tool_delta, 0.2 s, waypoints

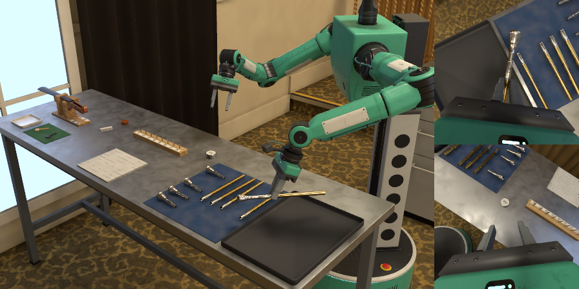R -4 766 1921, -22 81 -55, -97 -24 4, 50. L 159 830 1342, -37 92 -11, -18 5 98, 12. Camera 1782, -1 44 90, 100 2 0

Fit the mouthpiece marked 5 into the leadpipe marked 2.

R500499500 L491461500504498483488
